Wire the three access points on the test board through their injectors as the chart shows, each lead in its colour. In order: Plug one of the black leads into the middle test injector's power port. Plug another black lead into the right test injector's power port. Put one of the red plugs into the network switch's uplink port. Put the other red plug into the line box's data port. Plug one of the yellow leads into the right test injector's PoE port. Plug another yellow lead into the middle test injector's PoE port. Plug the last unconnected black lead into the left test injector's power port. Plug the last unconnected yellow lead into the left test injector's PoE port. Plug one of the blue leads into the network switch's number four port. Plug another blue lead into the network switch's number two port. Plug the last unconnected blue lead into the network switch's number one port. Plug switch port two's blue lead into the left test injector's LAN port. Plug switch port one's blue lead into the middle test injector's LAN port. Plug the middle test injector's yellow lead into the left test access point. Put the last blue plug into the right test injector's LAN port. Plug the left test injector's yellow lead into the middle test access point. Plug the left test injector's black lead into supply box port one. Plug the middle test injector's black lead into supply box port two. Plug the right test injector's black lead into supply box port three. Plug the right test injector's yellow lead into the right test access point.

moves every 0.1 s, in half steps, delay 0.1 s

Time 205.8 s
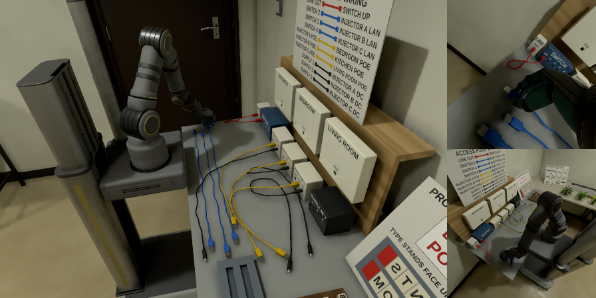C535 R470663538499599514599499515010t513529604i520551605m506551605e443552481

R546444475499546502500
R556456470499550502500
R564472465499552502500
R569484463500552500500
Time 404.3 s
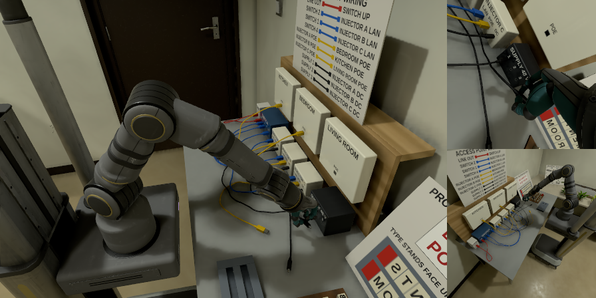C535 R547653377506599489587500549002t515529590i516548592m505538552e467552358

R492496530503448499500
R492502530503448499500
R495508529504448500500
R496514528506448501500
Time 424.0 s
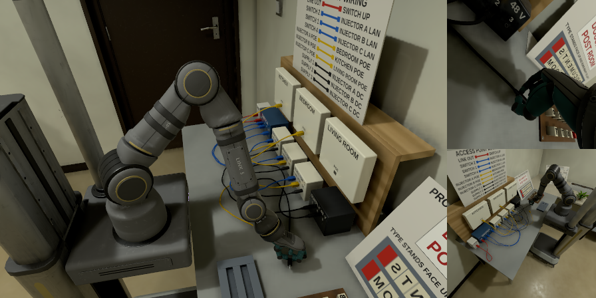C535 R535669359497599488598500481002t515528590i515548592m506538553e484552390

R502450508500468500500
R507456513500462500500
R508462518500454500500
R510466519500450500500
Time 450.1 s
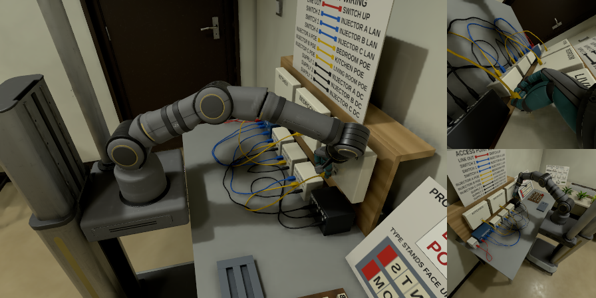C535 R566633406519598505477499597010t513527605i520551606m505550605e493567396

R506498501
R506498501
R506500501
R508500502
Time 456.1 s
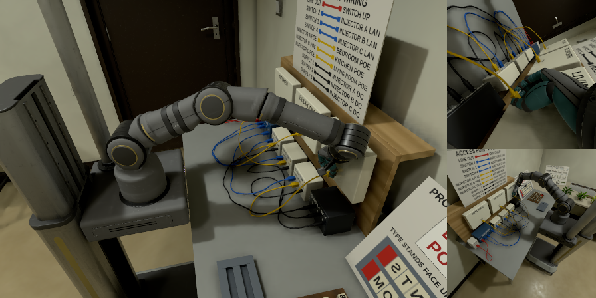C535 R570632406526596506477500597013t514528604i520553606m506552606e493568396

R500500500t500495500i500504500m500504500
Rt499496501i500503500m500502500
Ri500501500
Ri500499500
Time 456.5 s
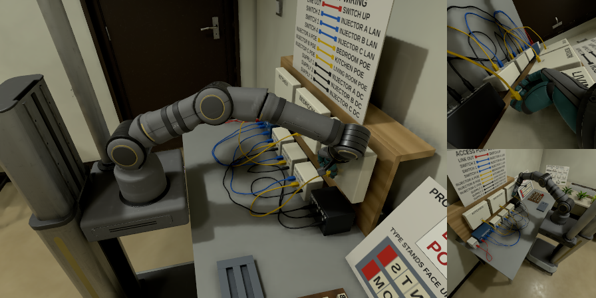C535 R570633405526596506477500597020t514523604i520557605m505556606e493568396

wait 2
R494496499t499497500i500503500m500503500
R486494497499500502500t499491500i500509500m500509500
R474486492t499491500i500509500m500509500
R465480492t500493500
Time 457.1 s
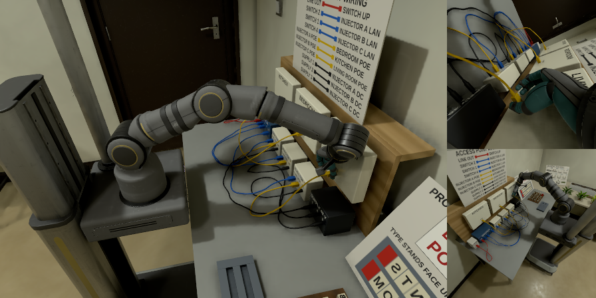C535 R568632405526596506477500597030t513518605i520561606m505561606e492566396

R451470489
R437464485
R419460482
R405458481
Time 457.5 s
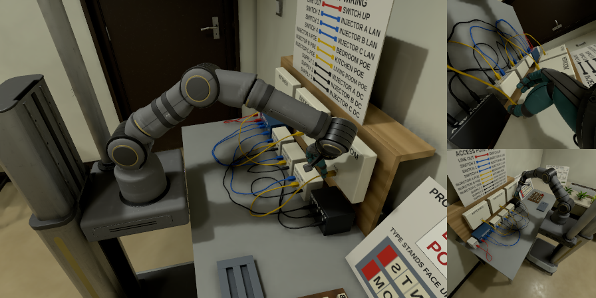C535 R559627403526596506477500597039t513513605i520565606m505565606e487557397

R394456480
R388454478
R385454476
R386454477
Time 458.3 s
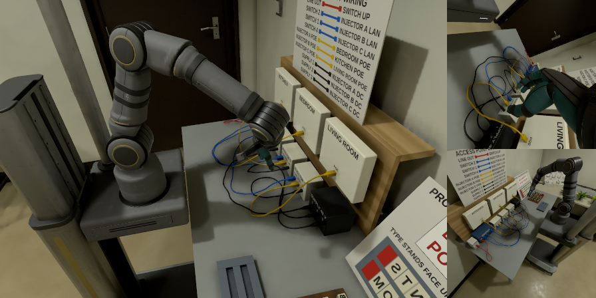C535 R521612396526596506477500597039t513513605i520565606m505565606e455534397

R482492495
hold
R500500500
hold
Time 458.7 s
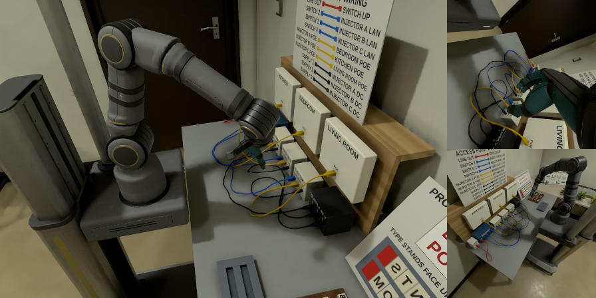C535 R518610396526596506477500597039t513513605i520565606m505565606e450532397

hold
hold
hold
hold
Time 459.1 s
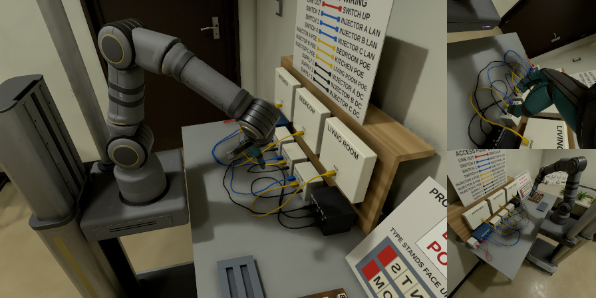C535 R517610396525597506477500597039t513513605i520565606m505565606e450532397

hold
hold
hold
hold
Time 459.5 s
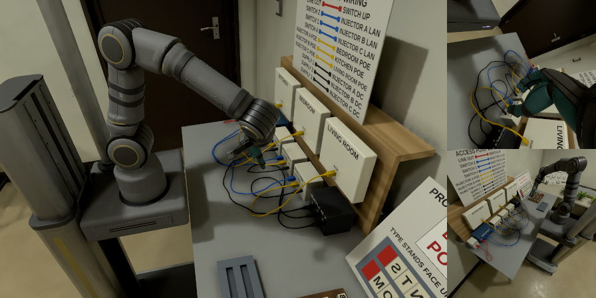C535 R518610396525597506477500597039t513513605i520565606m505565606e450532397

done
